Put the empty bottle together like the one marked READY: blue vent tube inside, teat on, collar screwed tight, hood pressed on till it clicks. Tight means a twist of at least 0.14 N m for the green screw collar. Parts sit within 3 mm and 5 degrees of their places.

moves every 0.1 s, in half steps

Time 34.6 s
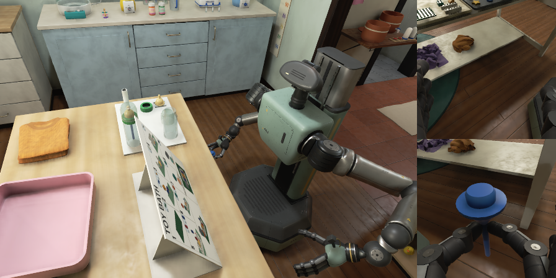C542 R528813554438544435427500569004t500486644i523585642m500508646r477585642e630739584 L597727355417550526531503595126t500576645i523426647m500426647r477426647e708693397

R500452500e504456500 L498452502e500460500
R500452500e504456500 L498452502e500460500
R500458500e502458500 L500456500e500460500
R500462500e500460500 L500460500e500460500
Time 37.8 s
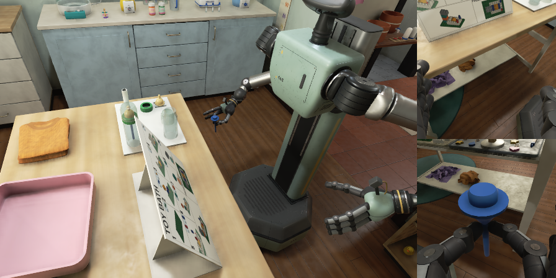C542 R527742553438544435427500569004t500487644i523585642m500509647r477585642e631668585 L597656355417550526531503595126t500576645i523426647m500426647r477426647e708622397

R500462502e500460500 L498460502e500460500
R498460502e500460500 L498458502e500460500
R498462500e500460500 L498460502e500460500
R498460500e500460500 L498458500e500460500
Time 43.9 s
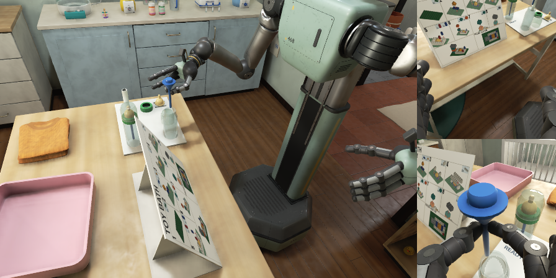C542 R473634462451531419414500552004t500487644i523585642m500508646r477585642e557656555 L597617355417550526531502595126t500576645i523426647m500426647r477426647e708581397

hold
hold
hold
R497522512500500502500
R494548521502500504500
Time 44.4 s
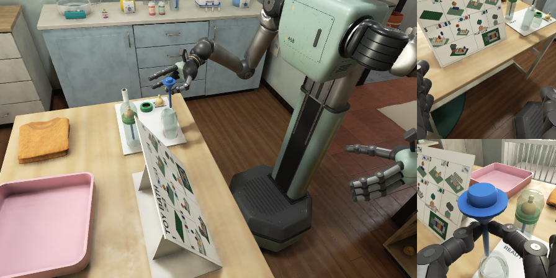C542 R473635462451531419414499552004t500487644i523585642m500508646r477585642e558657555 L597617355417550526531502595126t500576645i523426647m500426647r477426647e708581397

R497564516
R498566506
R500558502
R502544502
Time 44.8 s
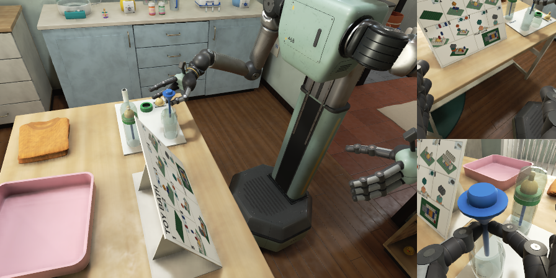C542 R473649464451531419414498551004t500487644i523585642m500508646r477585642e567658556 L597617355417550526531503595126t500576645i523426647m500426647r477426647e708581397

R502530502
R502524504t500504499m500493497
R500512504t500501500m500497499
Rt500499500m500501500
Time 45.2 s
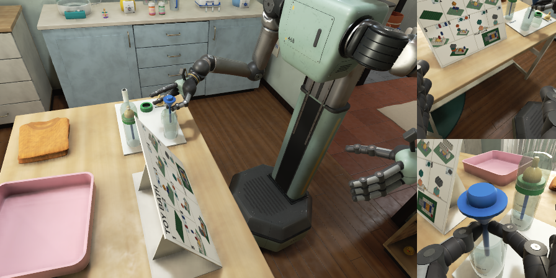C542 R473654464450531419414498552004t500487644i523585642m500508646r477585642e570658556 L597617355417550526531502595126t500576645i523426647m500426647r477426647e708581397

R500500502
Rm500501500
Rt500499500
Rt500497500m500503500
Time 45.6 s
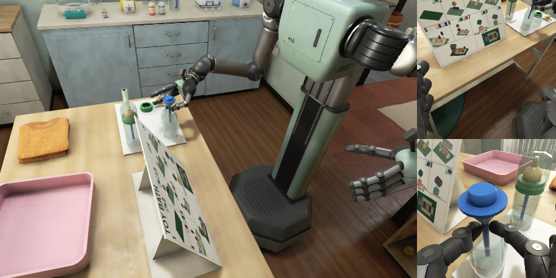C542 R473655464450531419414498552008t500485645i523585642m500510647r477585642e570658556 L597617355417550526531502595126t500576645i523426647m500426647r477426647e708581397

Rt500493500i500506496m500508500r500506496
Rt500490500i500509494m500512500r500509494
Rt500488500i500513491m500513500r500513491
Rt500487500m500513500r500511491
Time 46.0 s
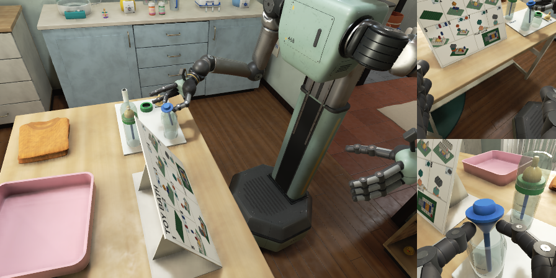C542 R473655464450531419414498552027t500476645i523593637m500521647r477593637e570658556 L597617355417550526531503595126t500576645i523426647m500426647r477426647e708581397

Ri500508494
Rt500495500i500505495r500505495
Rt500499500r500504497
Rt500499500i500504496m500502500
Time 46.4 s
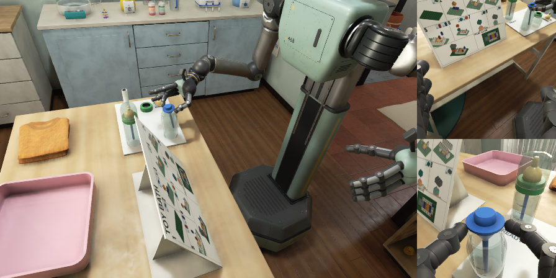C542 R473655464450531419414498552044t500468645i523599632m500529647r477601630e570658556 L597617355417550526531502595126t500576645i523426647m500426647r477426647e708581397

Rt500496500i500502498m500505500
R500502502t500492500m500508500
R500504502t500492500m500508500
Ri500502498
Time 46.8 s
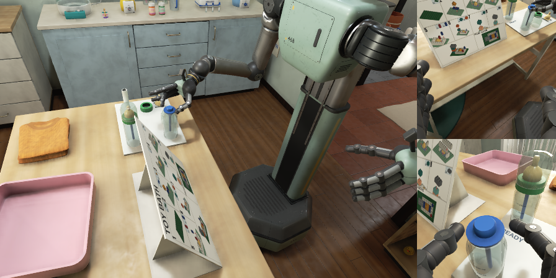C542 R473655464450531419414498552056t500463645i523597634m500536647r477603629e570659556 L597617355417550526531502595126t500576645i523426647m500426647r477426647e708581397

R502502504
hold
hold
R500498502
R500494504
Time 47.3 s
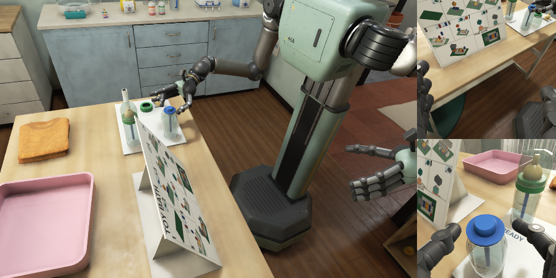C542 R473655464450531419414498552061t500460645i523596635m500539647r477603629e570659556 L597617355417550526531503595126t500576645i523426647m500426647r477426647e708581397

R507478515
R515464533
R511472559502504498500
R503490582506510496500t500502500i500507494m500498500
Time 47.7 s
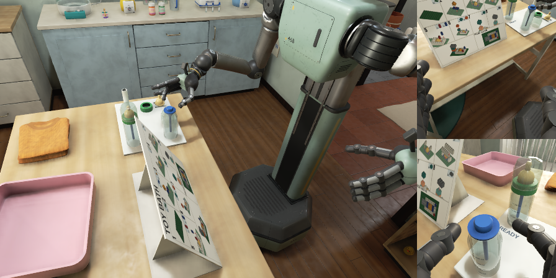C542 R474651469450532419415498552061t500460645i523596635m500539647r477603629e571657561 L597617355417550526531502595126t500576645i523426647m500426647r477426647e708581397

R496504597509514491500t500505500m500495500
R490512605511516491500t500509500m500491500
R486520607511518491500t500511500m500489500
R482524606509518489500t500512500m500488500
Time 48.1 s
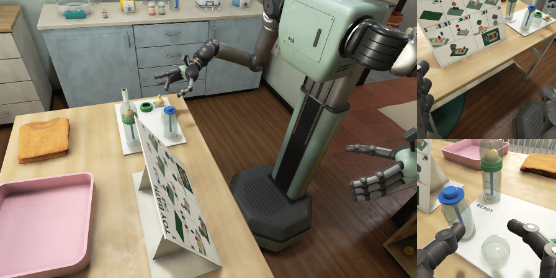C542 R473652490444540428421498561050t500465645i523600631m500533647r477603629e574654573 L597617355417550526531503595126t500576645i523426647m500426647r477426647e708581397

R478528606509518489500m500492500e511482541
R474534604511518489500t500504499i500501499m500494498r500499501e507484534
R472540599511518487500t500501500i500502498m500498500r500500499
R469542593509516489500t500503500m500497500
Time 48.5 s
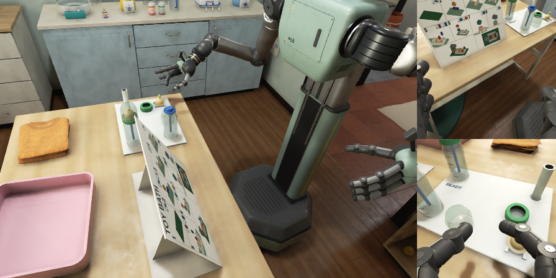C542 R468660513439550439429500571031t500474645i523601631m500523646r477602630e576650581 L597617355417550526531503595126t500576645i523426647m500426647r477426647e708581397

R474536578507514491500t500502500i500502498m500498500r500500499
R481526560505512492500t500505499i500499500m500492498r500499500
R491514533504506496500t500502500i500502498m500499500r500504497
R497504510t500502500m500498500r500504496
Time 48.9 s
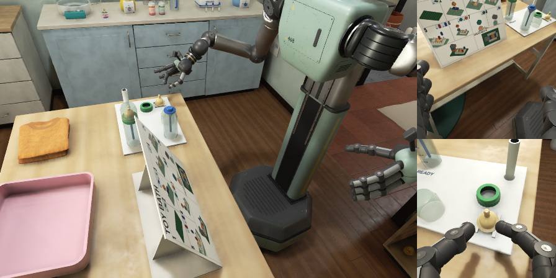C542 R463667528437557448436501577023t500477644i523598633m500518645r477597634e576648585 L597617355417550526531503595126t500576645i523426647m500426647r477426647e708581397

Ri500503498m500503501r500505495
Ri500503498
Ri500504496
hold
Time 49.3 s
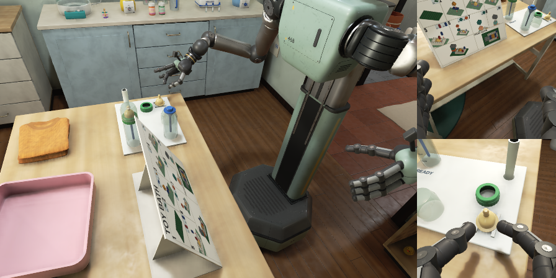C542 R463667528437557448436500577024t500478644i523600631m500520646r477598633e576648585 L597617355417550526531503595126t500576645i523426647m500426647r477426647e708581397

R496506496i500503497r500504496
R485520487i500503498
R478532480r500506494
R474538478
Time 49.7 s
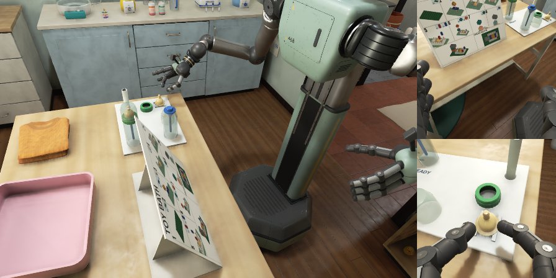C542 R460671526437557448436500577025t500478644i523601630m500520646r477598633e574649582 L597617355417550526531503595126t500576645i523426647m500426647r477426647e708581397

R474536480t500502500m500497500r500505496
R479528484t500504500m500495500
R483520487
R485516487t500504500m500495500
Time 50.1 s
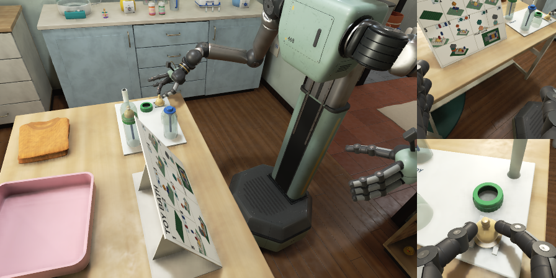C542 R455678522437557448436500577018t500481644i523602629m500517646r477602630e571651578 L597617355417550526531503595126t500576645i523426647m500426647r477426647e708581397

R489512491t500504500m500495500
Rm500495500
Rt500504500m500495500
Rt500504500m500497500
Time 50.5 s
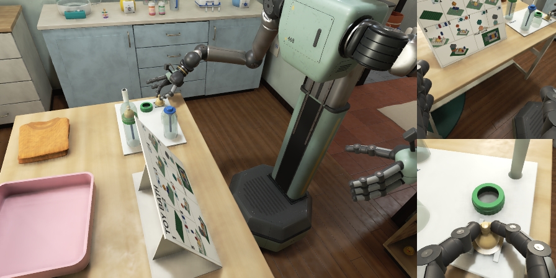C542 R454679520437557448436500577010t500484644i523602629m500512647r477603629e569652577 L597617355417550526531503595126t500576645i523426647m500426647r477426647e708581397

Rt500499501m500499500
R500486502t500502499i500499501m500494497r500499501
R502462498t500504498i500494505m500491496r500495504
R511442485502494500500r500493506
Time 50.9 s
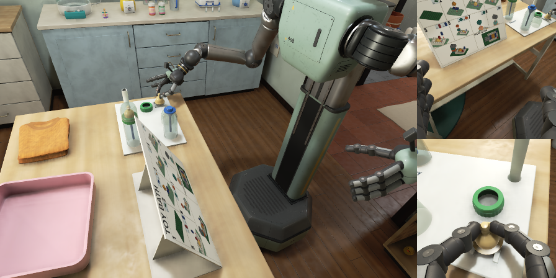C542 R454676520437557448436500577007t500485645i523601631m500510646r477601630e569652577 L597617355417550526531503595126t500576645i523426647m500426647r477426647e708581397

R525438464502484500500t500505498i500494505r500494505
R536440447500478500500i500494505r500494505
R541440439498476500500i500493505r500494505
R541442437500476500500i500494504
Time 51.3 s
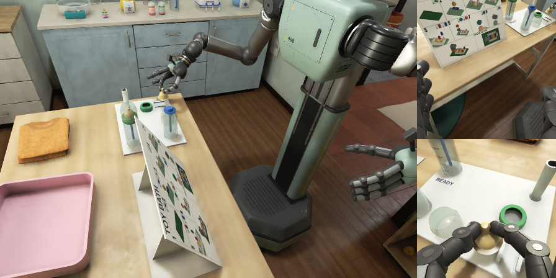C542 R461662509445557440426500568007t500485644i523593637m500510646r477594637e562649580 L597617355417550526531503595126t500576645i523426647m500426647r477426647e708581397

R541444437500474498500
R541444437500474498500i500496502e439470521
R543442436500474500500i500496503e434458533
R541442439500474500500i500495503e429446538
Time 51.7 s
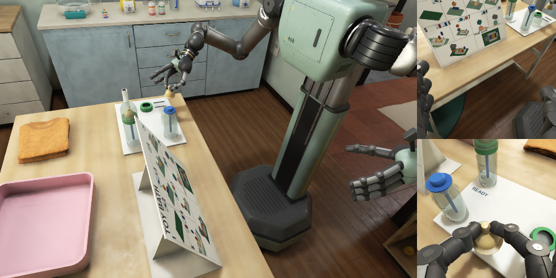C542 R469652496455558432416500554007t500485644i523588640m500510646r477591639e550643584 L597617355417550526531503595126t500576645i523426647m500426647r477426647e708581397

R541444439500474500500e428450522
R536450445500478500500i500500499e435452513
R529460456498482498500i500499500e446462506
R518474474498488498500e468478501
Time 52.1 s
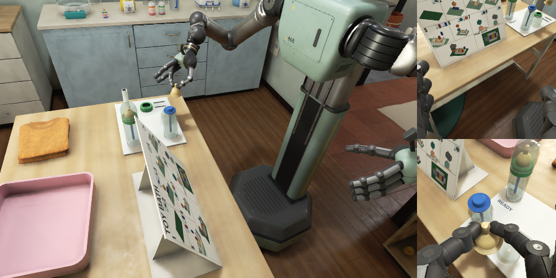C542 R478639481469558425407500538007t500485644i523585642m500510646r477591639e536633588 L597617355417550526531503595126t500576645i523426647m500426647r477426647e708581397

R509488491i500498501
R504496500
hold
hold
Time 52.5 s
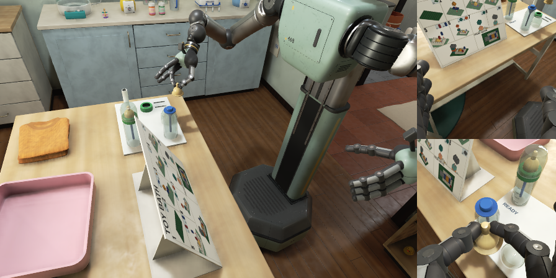C542 R479638480471558424407500536007t500485644i523583643m500510646r477591639e534632588 L597617355417550526531503595126t500576645i523426647m500426647r477426647e708581397

R490504477
R482508453
R477510442
R477510440
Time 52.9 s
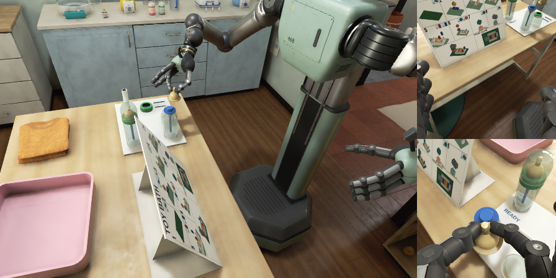C542 R475640471471558423406501535007t500485644i523583643m500510646r477591639e530634580 L597617355417550526531503595126t500576645i523426647m500426647r477426647e708581397

R480512447500500502500
R485512459
R492516479
R500518496
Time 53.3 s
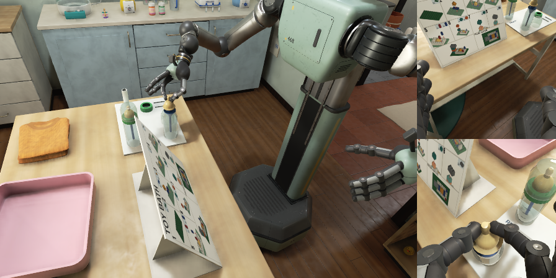C542 R472643462471558424406500535007t500485644i523583643m500510646r477591639e527636572 L597617355417550526531503595126t500576645i523426647m500426647r477426647e708581397

R500520502
R500518504
R500510502
R502504502
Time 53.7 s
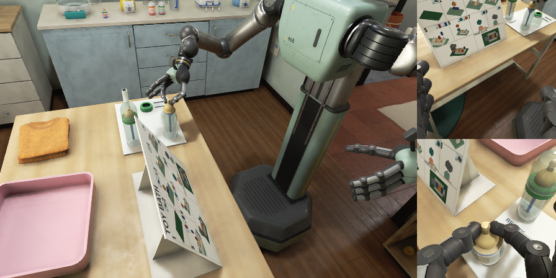C542 R472646462471557423406500535007t500486644i523583643m500510646r477591639e529638572 L597617355417550526531503595126t500576645i523426647m500426647r477426647e708581397

hold
hold
Rm500494498
Rt500496502i500498501m500503502r500497501
Rt500475507i500495502m500522506r500493504
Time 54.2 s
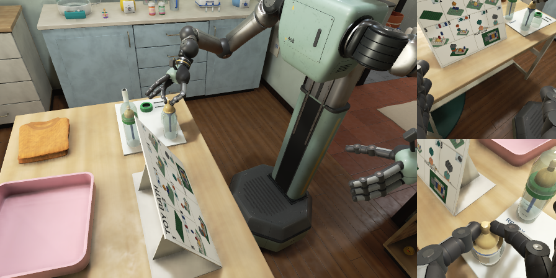C542 R472647462471557424407500536011t500484645i523582643m500512647r477589640e529638572 L597617355417550526531503595126t500576645i523426647m500426647r477426647e708581397

Rt500456506i500493503m500550504r500490505
Rt500448500i500493503m500548501r500488506
Rt500459495r500489504
Rt500476494m500522495
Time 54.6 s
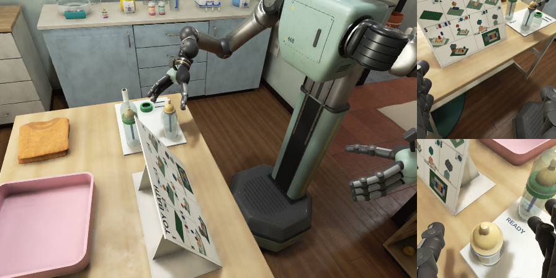C542 R472647462471558424407500535110t500433649i523575646m500561650r477575646e529638572 L597617355417550526531503595126t500576645i523426647m500426647r477426647e708581397

Rt500487495m500515496r500497501
Rt500492497
R498500506502498504500t500498498i500497500m500502498r500497500 L498500504498502500500t500498500i500502500m500502500r500502500
R493500517512484519500t500504499i500494500m500496499r500494500 L481506518488510505500t500495500i500505500m500505500r500505500
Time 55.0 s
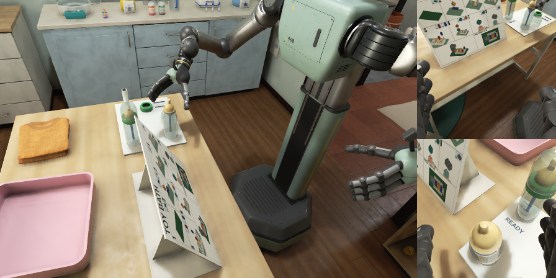C542 R472647462471558424406499535126t500425645i523573646m500573647r477573647e529638572 L596617355417550526531503595126t500575645i523427647m500427647r477427647e708581397

R488502529525466538500t500508499i500492500m500492499r500491500 L463516533475520510500t500492500i500508500m500508500r500508500
R483502539536450553500t500509500i500491500m500490500r500490500 L444522547463530513500t500490500i500510500m500510500r500510500
R480504546541438561500t500510500i500490500m500490500r500490500 L432528558455538518500t500490500i500510500m500510500r500510500
R478504550543432565500t500509500i500489500m500490500r500490500 L427532562453540520500t500492500i500510500m500510500r500510500
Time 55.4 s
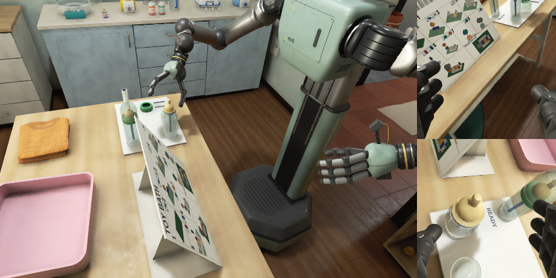C542 R468648471474567430412454489105t500437645i523560647m500560647r477559647e522629578 L583623366419549532551534579106t500563645i523440647m500440647r477440647e705581392

R478504548543430563500t500507500i500489500m500489500r500489500e465434535 L429532560453538520500t500493500i500511500m500511500r500511500e470506454
R480504546541428561500t500506499i500489500m500489500r500489500e464432531 L431530560454538522500t500494500i500510500m500510500r500510500e464506449
R480504546541424559500t500506499i500489500m500490500r500490500e470440522 L431530560454540524500t500493500i500504500m500504500r500504500e457500441
R479506544540422555500t500507499i500495500m500495500r500495500e469438516 L431530560456540524500t500493499i500503500m500503500r500503500e447496436
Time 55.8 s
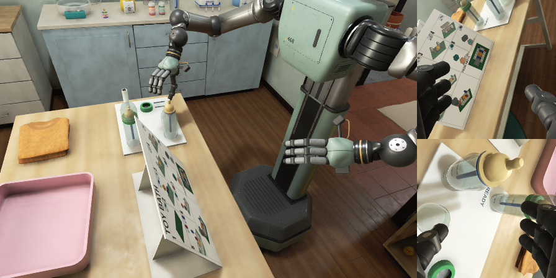C542 R463650480477576439461436434085t500445645i523547647m500547647r477547647e516616584 L567630379421548539562565544089t500556646i523449647m500449647r477449647e697582380

R477506540540420553500t500508500i500496500m500496500r500496500e473444508 L429530560456538524500t500501500i500502500m500502500r500502500
R477510538538418551500t500502500i500499500m500499500r500499500e474446504 L428530558456538526500t500489501i500509500m500509500r500509500
R479510534536416547500t500507501i500493500m500493500r500494500e474448500 L428530558456538528500t500500499i500501500m500501500r500501500
R479510534536414545500t500501500i500499500m500499500r500499500e474448496 L429532560456538528500t500497499
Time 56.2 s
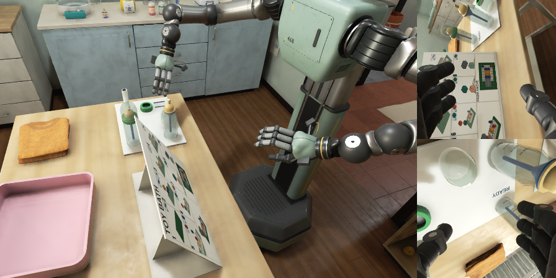C542 R458653487482584449532456416075t500450645i523543647m500543647r477543647e510604586 L551638392425547545554584502080t500551646i523453647m500453647r477453647e682580365

R480510532536414543500t500503500e477462488 L430532558456536528500t500500499
R480510532535410541500t500505500i500499500m500499500r500499500e477460486 L428532558456538530500
R482514528533408537500t500503500i500501500m500501500r500501500e476462482 L430530558458538529500
R478512528531408534500e476460480 L430530558458538531500e379498462
